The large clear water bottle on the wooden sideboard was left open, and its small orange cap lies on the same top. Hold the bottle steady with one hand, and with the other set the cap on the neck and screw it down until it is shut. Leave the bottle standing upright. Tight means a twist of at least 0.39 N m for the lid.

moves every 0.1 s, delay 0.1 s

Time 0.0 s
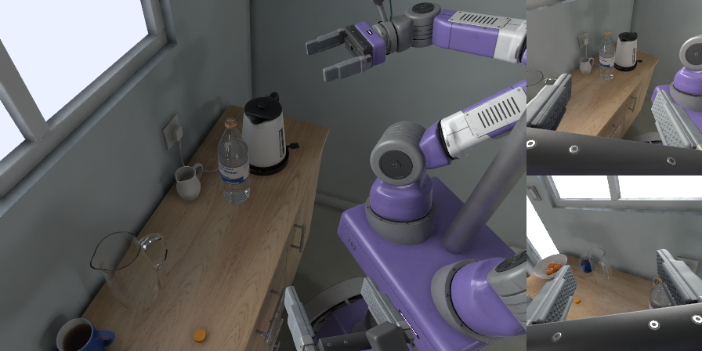C548 R527605425406522475474500597094e631586383 L521613305478531592597513519094e599573280

hold
R496501499500500499500
R491502497501499498500
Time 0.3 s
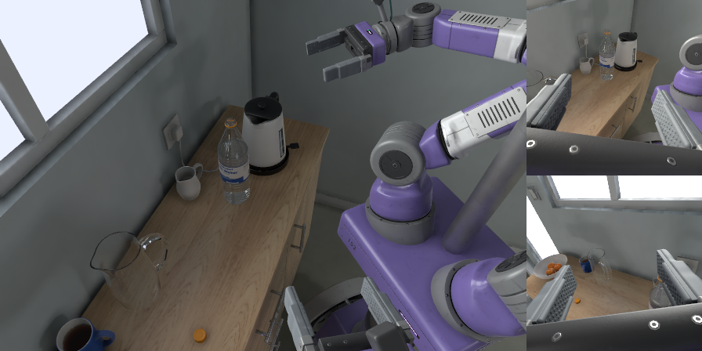C548 R527605425406522475474500597094e631586383 L521613305478531592597513519094e599573280

R481504494502498496500
R470506491504498494500
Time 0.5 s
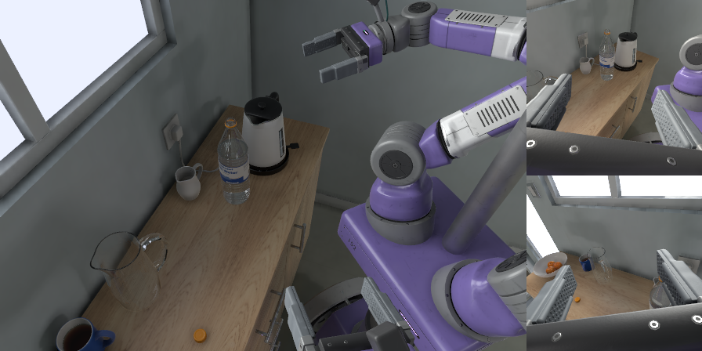C548 R523606424407525474473500596094e629584385 L521613305478531592597513519094e599573280

R460509487505497492500
R455513484505496490500
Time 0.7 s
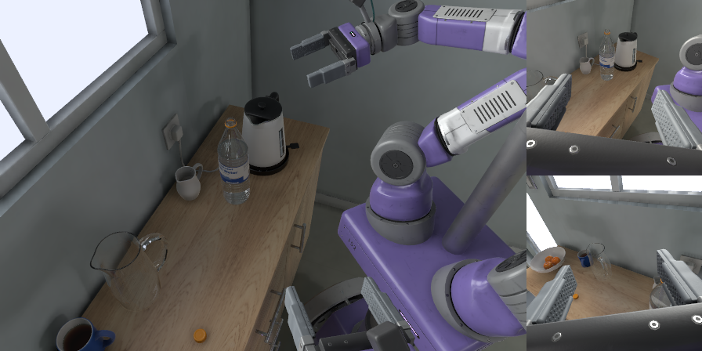C548 R517607422408530473471498596094e627582386 L521613305478531592597513519094e599573280

R454518480505496490500
R456521477505496490500
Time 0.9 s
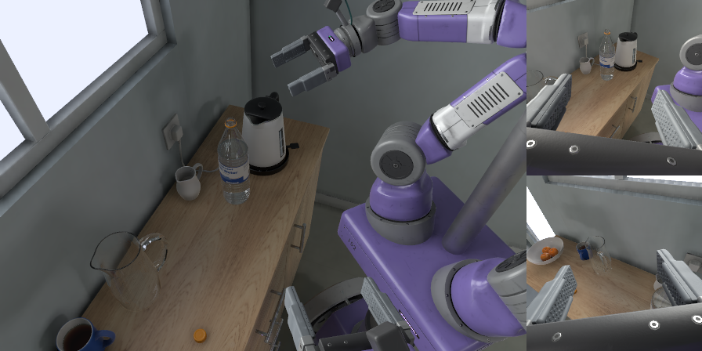C548 R507610418412538472468497595094e620576391 L521613305478531592597513519094e599573280

R460525474505496490500
R464528472505497491500
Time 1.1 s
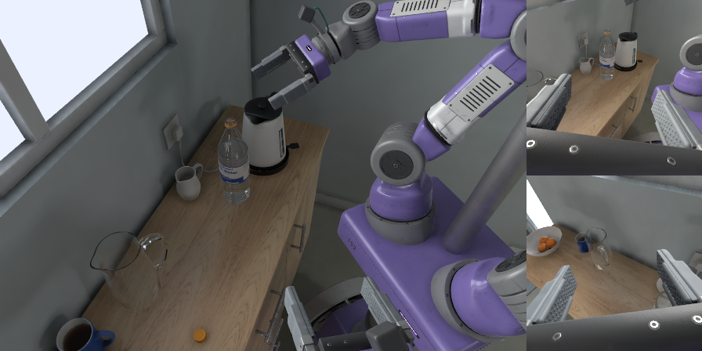C548 R495617411417548470464495593094e609570396 L521613305478531592597513519094e599573280

R467531470505497491500
R471533469505497491500
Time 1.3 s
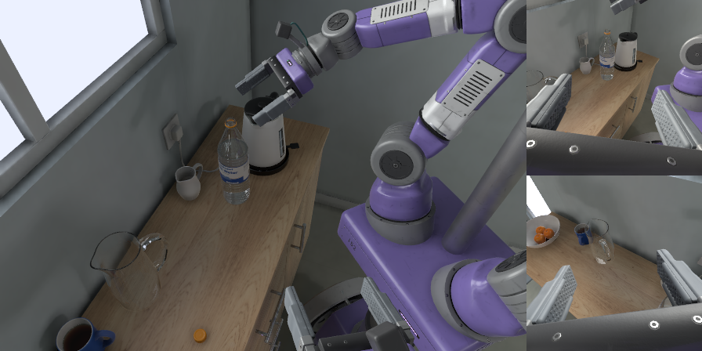C548 R490622406420553470462494592094e605568398 L521613305478531592597513519094e599573280

R474535469504497492500
R478537468504497493500
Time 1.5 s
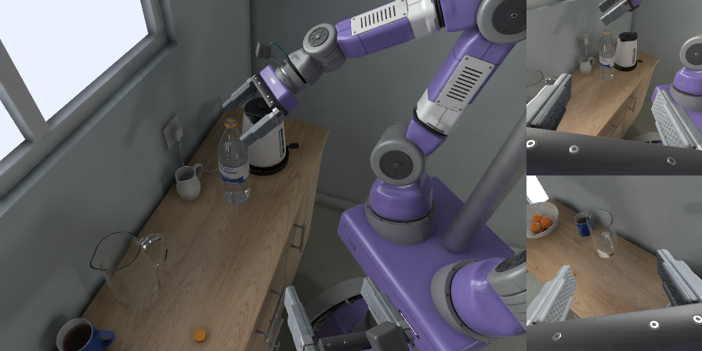C548 R484629399425559471459494591094e597565401 L521613305478531592597513519094e599573280

R481539467503498493500
R483539466503498493500
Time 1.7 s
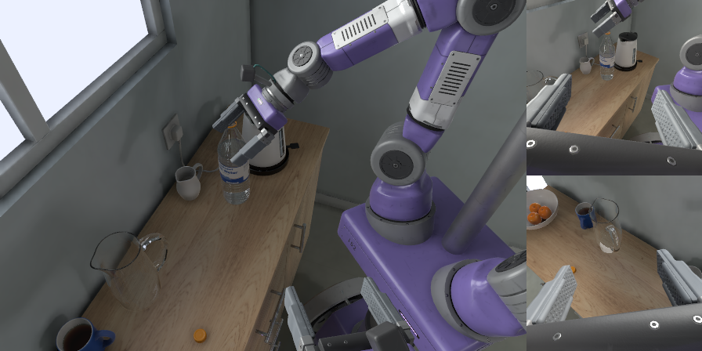C548 R479638392429564471457493590094e589564405 L521613305478531592597513519094e599573280

R485540466503498494500
R486541466502498494500
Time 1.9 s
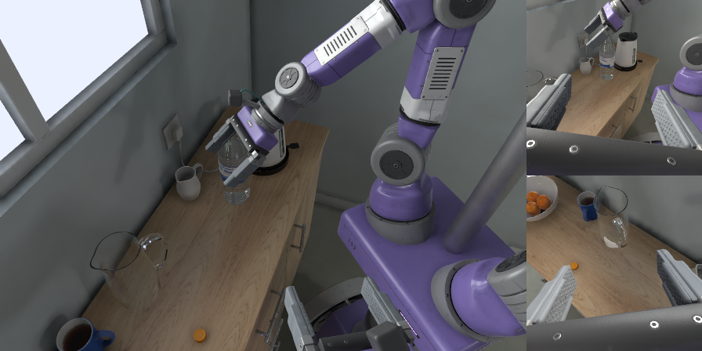C548 R475648383433569471455494589094e574564413 L521613304478531592597513519094e599573280

R489542466502498494500
R490542467502499495500
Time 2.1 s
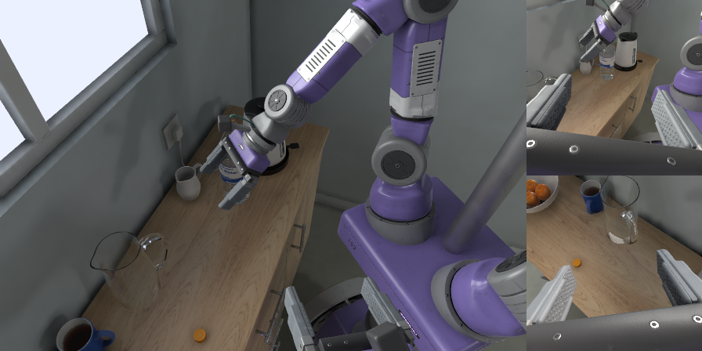C548 R473655377436572471454494588094e567565416 L521613305478531592597513519094e599573280

R491542466501499496500e438522512
R492542466500498497500
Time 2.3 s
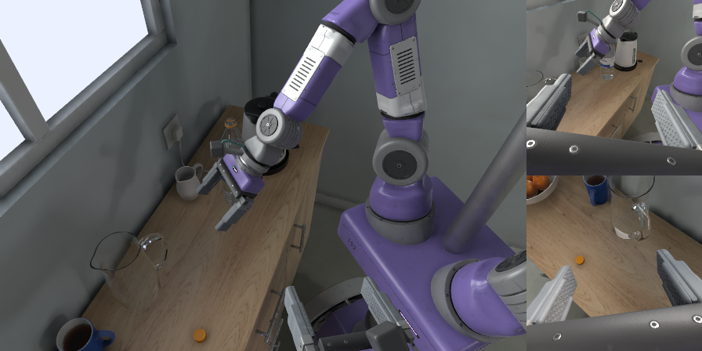C548 R471665370439574472453495588094e554569420 L521613305478531592597513519094e599573280

R493543466500498497500
R494544467500499497500
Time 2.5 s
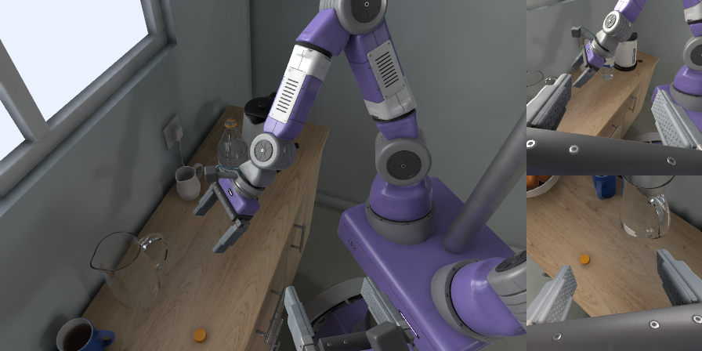C548 R470674363442576471451496587094e540574421 L521613305478531592597513519094e599573280

R495545467500500497500
R496545468500500498500
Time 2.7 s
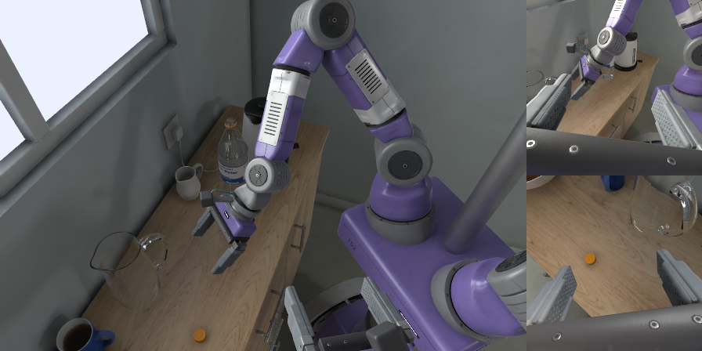C548 R469684355444577471451497587094e527582420 L521613305478531592597513519094e599573280

R496545469500499498500
R496545469499499498500
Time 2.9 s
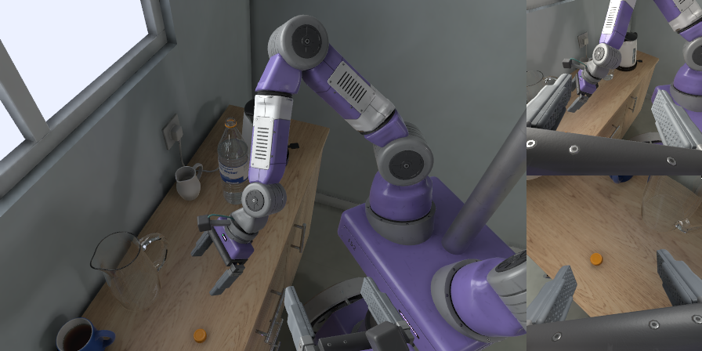C548 R468696347445579471450497587094e512596415 L521613305478531592597513519094e599573280

R497543472
R497538476499500499500
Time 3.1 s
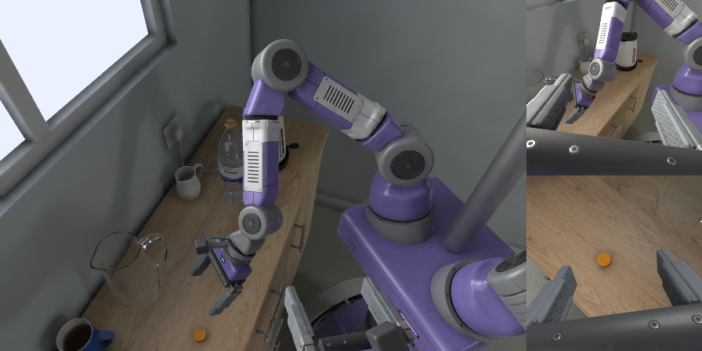C548 R467704342446579470450499587094e508601413 L521613305478531592597513519094e599573280

R497529482
R498519488
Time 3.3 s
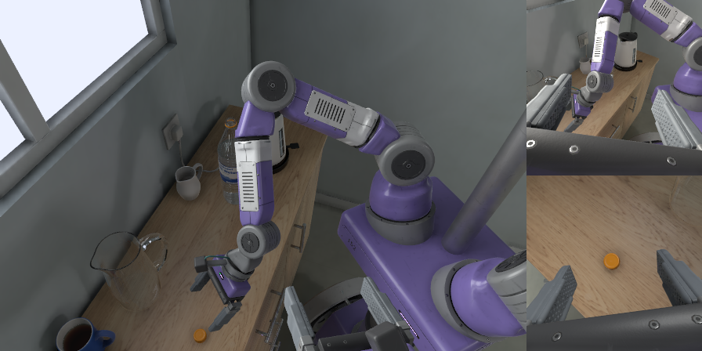C548 R467711337447579470450499587094e502610408 L521613305478531592597513519094e599573280

R499510494
hold
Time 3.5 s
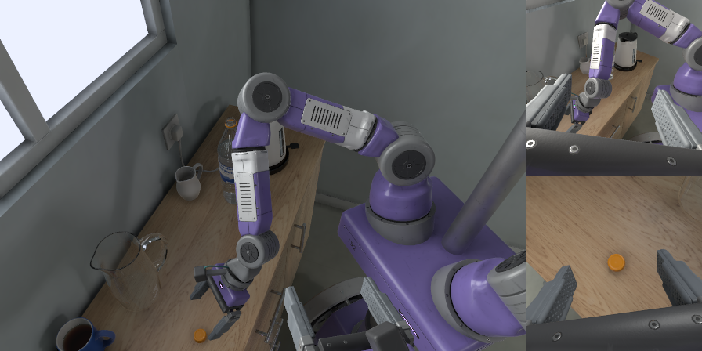C548 R466715334447579470450499587094e500616405 L521613305478531592597513519094e599573280

hold
hold
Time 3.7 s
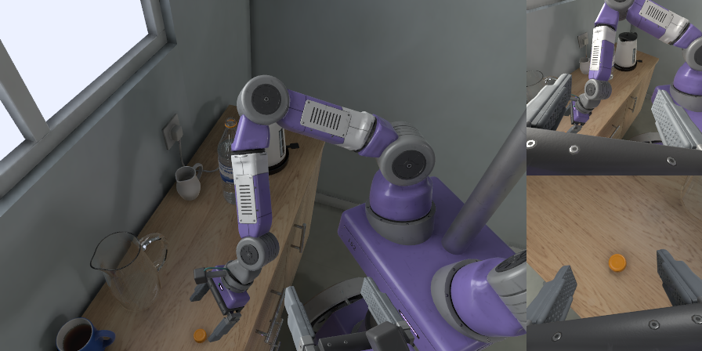C548 R466715334447579470450499587094e499616405 L521613305478531592597513519094e599573280

R500500500500500499500
R500501500500500499462
R498505499
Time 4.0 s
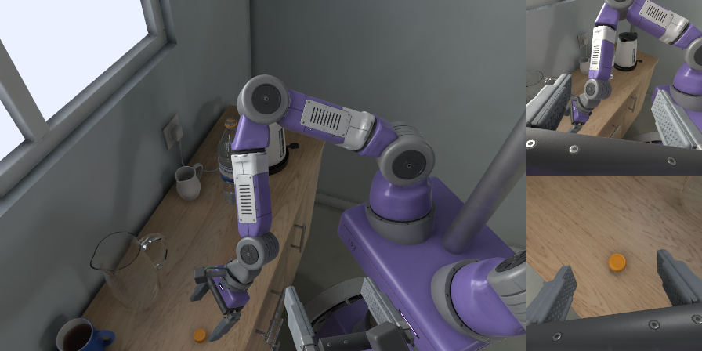C548 R466715334447579470450500587094e500616405 L521613305478531592597513519094e599573280

R496512498
R492521495
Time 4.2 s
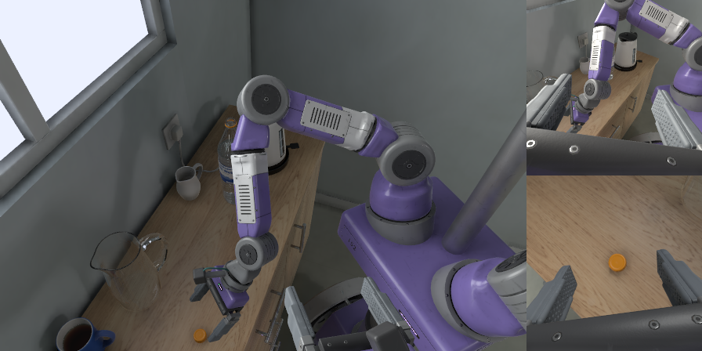C548 R466716334448580470450500587094e499616405 L521613305478531592597513519094e599573280

R490528494
R490530494
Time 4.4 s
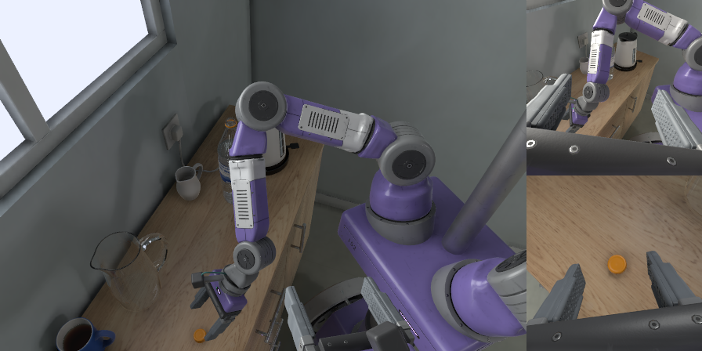C548 R464722333448580470450500587058e497624403 L521613305478531592597513519094e599573280

R491527495
R493521496
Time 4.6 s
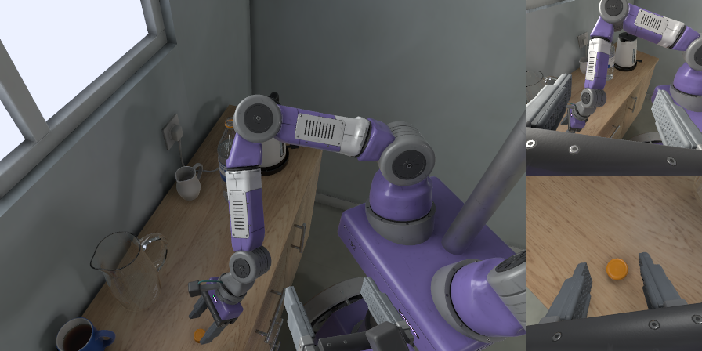C548 R462727332448580470450500587056e496627402 L521613305478531592597513519094e599573280

R495516497
R496510498
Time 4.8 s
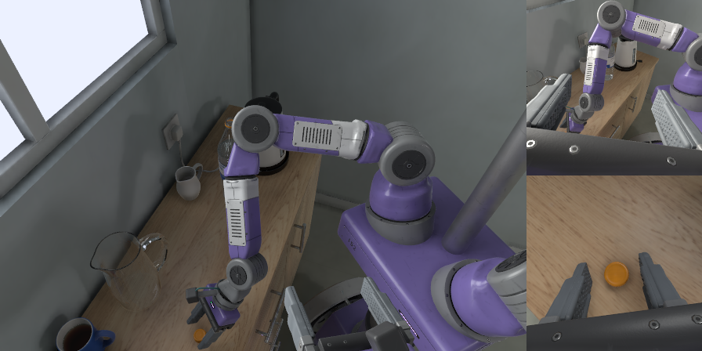C548 R461732331448580470450500587056e495631401 L521613305478531592597513519094e599573280

R498506499
hold
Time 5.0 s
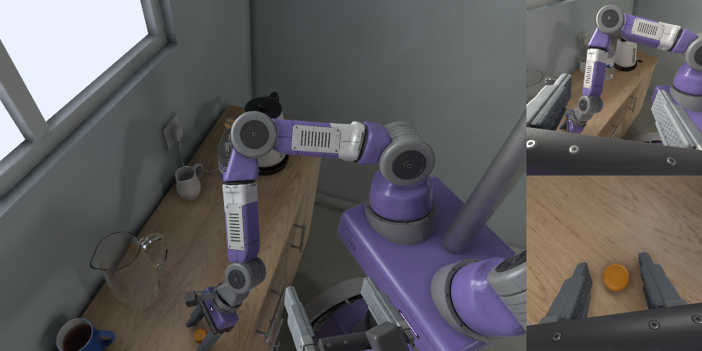C548 R460734330448580470450500587056e495634400 L521613305478531592597513519094e599573280

hold
R500501500500500500460
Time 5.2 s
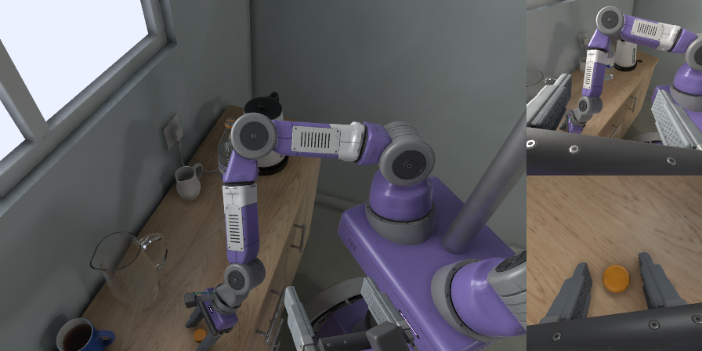C548 R460735330447580470450500587056e495634400 L521613305478531592597513519094e599573280

R500501500500500500460
R500501500500500500460
hold
R499501501500500500460
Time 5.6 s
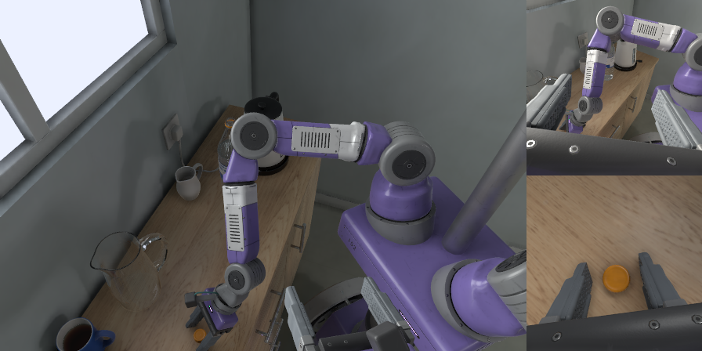C548 R460735330448580469450500586042e495634400 L521613305478531592597513519094e599573280

R498501502500500500465
hold
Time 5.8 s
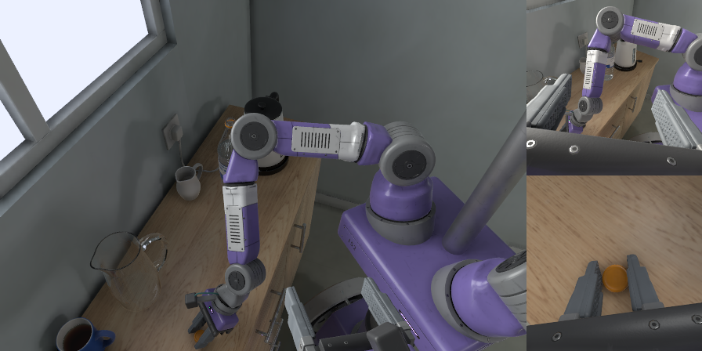C548 R460735330448579469450500586030e495634400 L521613304478531592597513519094e599573280

R499498502 L500503502
R499495502 L501508504
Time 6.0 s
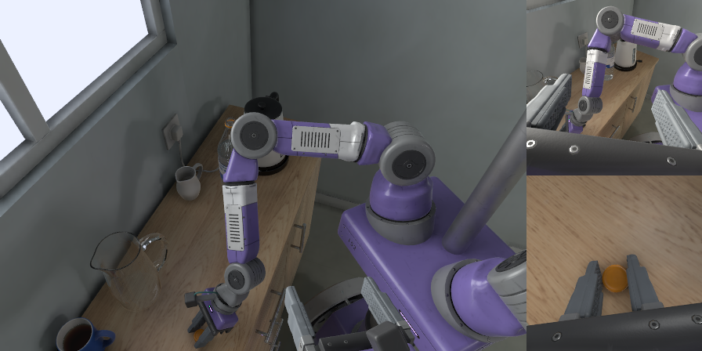C548 R460735330448580469450500586030e495634401 L521613305478531592597513519094e599573280

R499486505500502500500 L502516510501499500500
R498476511500503500500 L503525516502498500500
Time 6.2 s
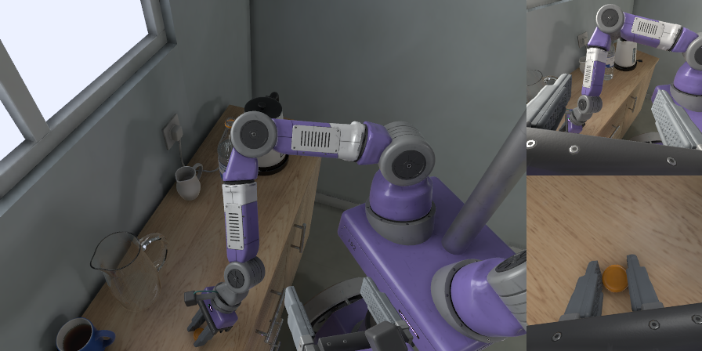C548 R459733331448580470450500587030e495632401 L521616306478531592597513519094e599573280

R496467518500505500500 L502532523502497499500
R495460524500507500500 L499536530502496499500
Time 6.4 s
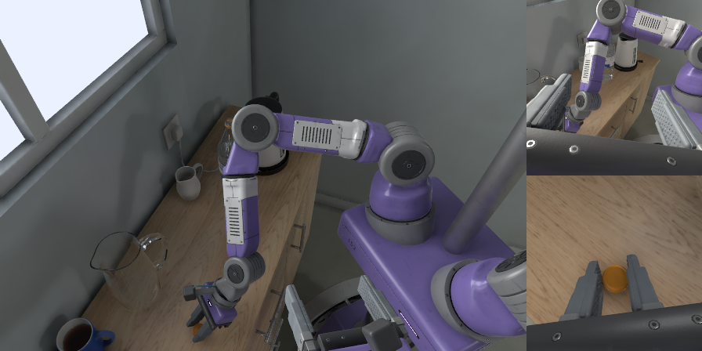C548 R459727334447579471453500588030e497625404 L522622310476529593597513521094e599573280

R496455527500508500500 L497537536502496500500
R498453529500509500500 L495536539503497500500
